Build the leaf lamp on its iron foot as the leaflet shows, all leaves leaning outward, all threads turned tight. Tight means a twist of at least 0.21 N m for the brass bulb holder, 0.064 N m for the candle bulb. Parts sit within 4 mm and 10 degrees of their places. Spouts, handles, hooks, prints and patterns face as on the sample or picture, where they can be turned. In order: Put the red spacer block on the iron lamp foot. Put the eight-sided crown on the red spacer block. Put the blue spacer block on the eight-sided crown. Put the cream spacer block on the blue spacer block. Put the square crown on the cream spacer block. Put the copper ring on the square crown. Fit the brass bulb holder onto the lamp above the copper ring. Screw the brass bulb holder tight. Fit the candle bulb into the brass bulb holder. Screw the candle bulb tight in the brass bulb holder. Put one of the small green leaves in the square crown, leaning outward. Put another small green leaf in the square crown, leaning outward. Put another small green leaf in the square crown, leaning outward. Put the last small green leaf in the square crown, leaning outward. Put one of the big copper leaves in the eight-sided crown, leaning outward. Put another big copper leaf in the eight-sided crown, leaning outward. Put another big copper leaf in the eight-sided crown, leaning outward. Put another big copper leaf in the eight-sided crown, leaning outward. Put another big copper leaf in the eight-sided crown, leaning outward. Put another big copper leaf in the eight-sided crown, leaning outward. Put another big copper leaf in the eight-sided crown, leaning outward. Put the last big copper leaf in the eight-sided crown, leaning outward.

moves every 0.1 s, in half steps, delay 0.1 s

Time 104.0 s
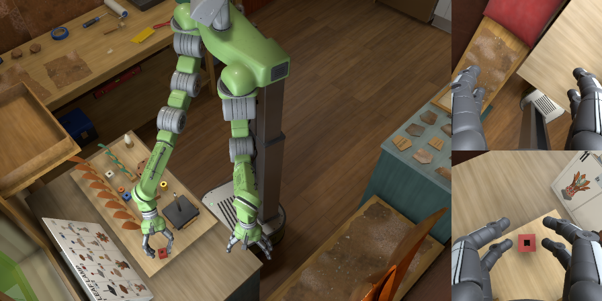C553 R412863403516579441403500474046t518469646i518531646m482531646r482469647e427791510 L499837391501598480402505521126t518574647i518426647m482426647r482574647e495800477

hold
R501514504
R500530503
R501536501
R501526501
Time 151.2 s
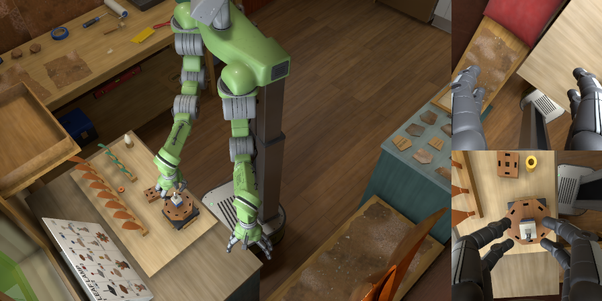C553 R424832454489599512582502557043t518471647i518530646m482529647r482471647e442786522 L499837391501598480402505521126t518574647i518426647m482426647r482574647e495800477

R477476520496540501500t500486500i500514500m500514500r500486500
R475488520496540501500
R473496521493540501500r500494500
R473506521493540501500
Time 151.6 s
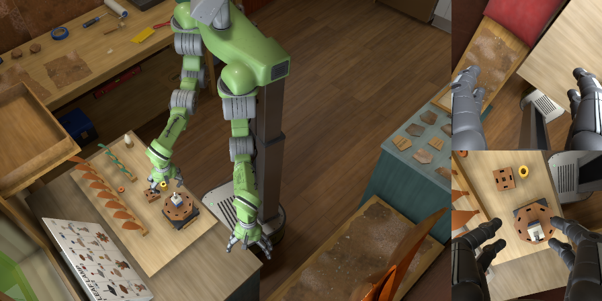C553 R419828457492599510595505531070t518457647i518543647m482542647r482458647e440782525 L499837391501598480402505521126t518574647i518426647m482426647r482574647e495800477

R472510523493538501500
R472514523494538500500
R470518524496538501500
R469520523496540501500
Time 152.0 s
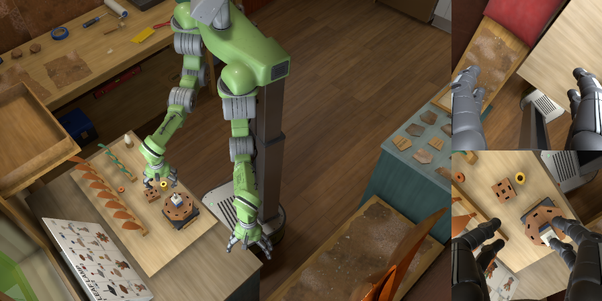C553 R413830462494600508600506503072t518456647i518544646m482543647r482456647e438783529 L499837391501598480402505521126t518574647i518426647m482426647r482574647e495800477

R470524521494540500500
R470528524494540500500
R470532524494538500500
R472534523494538500500
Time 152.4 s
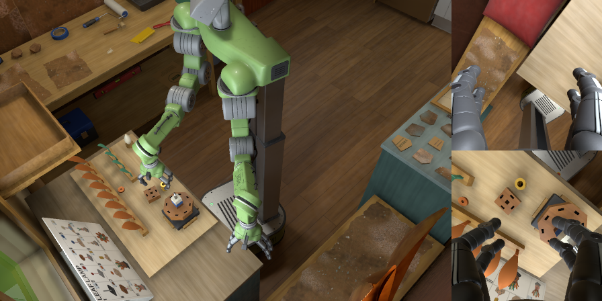C553 R407836466495600506597506475072t518456647i518544646m482543647r482456647e436786533 L499837391501598480402505521126t518574647i518426647m482426647r482574647e495800477

R472538523496540499500
R472540523496540499500
R472542523497538500500
R473544521496538501500
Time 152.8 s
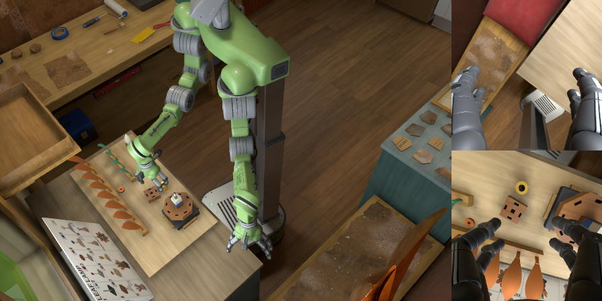C553 R401844470498600504586504449072t518456647i518544646m482543647r482456647e434789537 L499837391501598480402505521126t518574647i518426647m482426647r482574647e495800477

R473550521494540500500
R473554521496540499500
R476558519496538499500
R482562516496536499500
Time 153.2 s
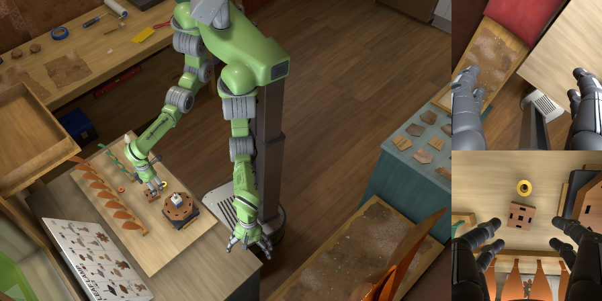C553 R395855473499600502568502427072t518456647i518544646m482543647r482456647e432793540 L499837391501598480402505521126t518574647i518426647m482426647r482574647e495800477

R487560513497532500500
R492552509497526500500
R497534506497516500500
hold
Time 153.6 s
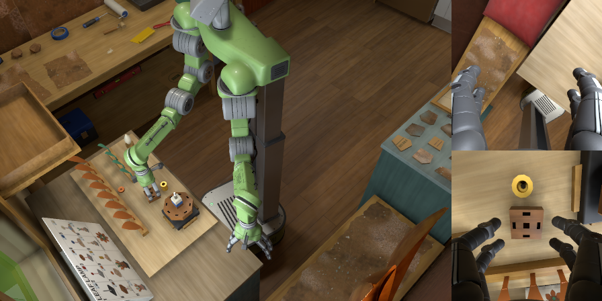C553 R392866475500600500551500414072t518456647i518544646m482543647r482456647e431797541 L499837391501598480402505521126t518574647i518426647m482426647r482574647e495800477

R500502503500502500500
hold
hold
hold
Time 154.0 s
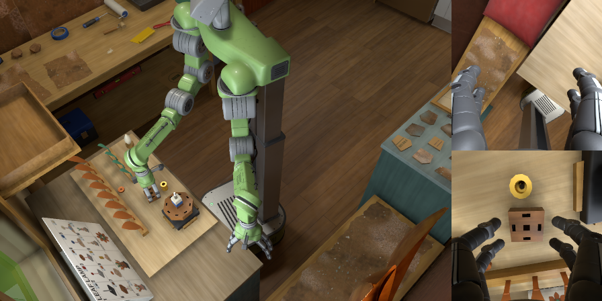C553 R392868475500600500550500413072t518456647i518544646m482543647r482456647e431798541 L499837391501598480402505521126t518574647i518426647m482426647r482574647e495800477

R500514503
R500530503
R501536504
R501526501
R501514501
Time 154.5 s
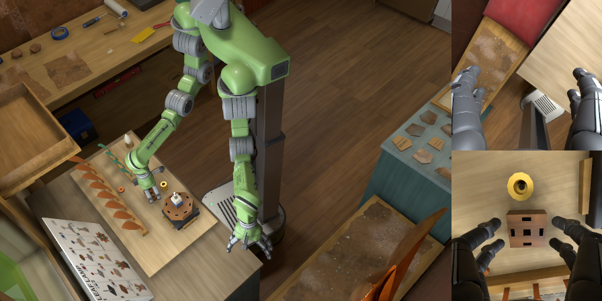C553 R392873475501600500550500413072t518456647i518544646m482543647r482456647e431800541 L499837391501598480402505521126t518574647i518426647m482426647r482574647e495800477

hold
hold
Rt500503500i500497500m500497500r500502500
R500498503t500509500i500491500m500492500r500508500
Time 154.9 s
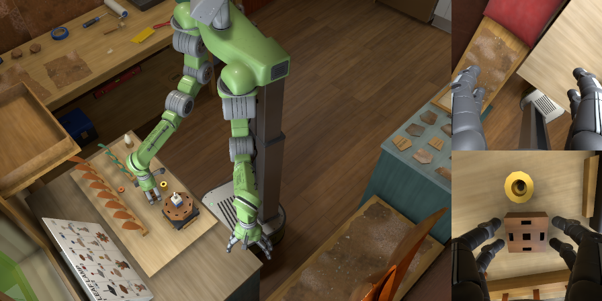C553 R392875475500600500550500413072t518456647i518544646m482543647r482456647e431800541 L499837391501598480402505521126t518574647i518426647m482426647r482574647e495800477

Rt500502500i500497500m500497500r500503500
Rt500510499i500485498m500485498r500515498
Rt500503500i500497500m500497500r500503500
Rt500505500i500496500m500496500r500504500
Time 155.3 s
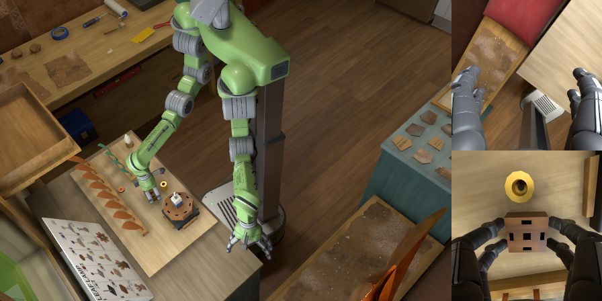C553 R392874475500600500550500413055t518464646i518535646m482535646r482464646e431800541 L499837391501598480402505521126t518574647i518426647m482426647r482574647e495800477

Rt500506499i500490499m500490499r500511499
Rt500515496i500476494m500476494r500524494
Rt500524493i500465488m500465488r500535488
Rt500523494i500467489r500534489
R500496503t500521495i500469490m500469490r500531490
R501480501t500519496i500471492m500471492r500529492
R501460501t500518496i500473493m500473493r500527493
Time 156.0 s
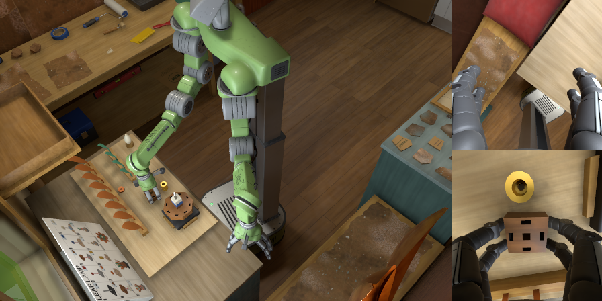C553 R392874475500600500550500413052t518466646i518534646m482534646r482466646e431800541 L499837391501598480402505521126t518574647i518426647m482426647r482574647e495800477

R504434499499498501500t500517496i500475493m500474493r500526493
R510414499500496500500t500516496m500475493r500525493
R517402491500496500500i500476494m500476494r500524494
R524400487501494499500
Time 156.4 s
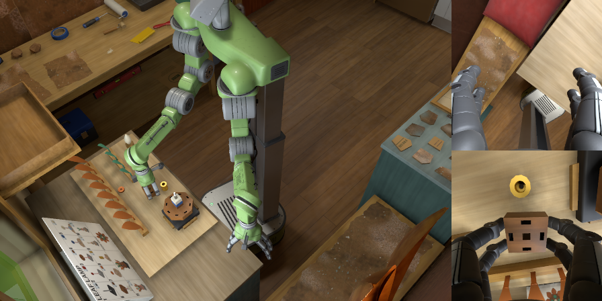C553 R393862475500600500551500414052t518465646i518534646m482534646r482466646e432796542 L499837391501598480402505521126t518574647i518426647m482426647r482574647e495800477

R535404479501492499500
R544408473500492500500
R554418466500492500500e511468474
R562426460501490499500
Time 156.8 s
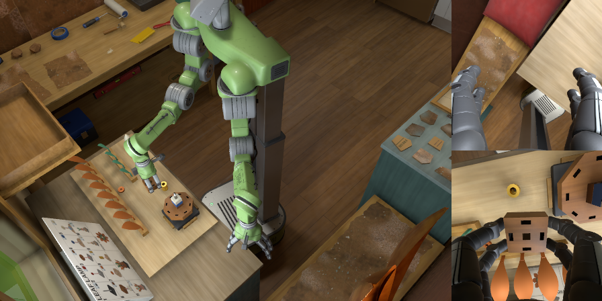C553 R399843470500600500555500417052t518465646i518534646m482534646r482466646e433788540 L499837391501598480402505521126t518574647i518426647m482426647r482574647e495800477

R570440454501488499500
R578450450500488500500
R579466452499488499500
R573478454499488499500
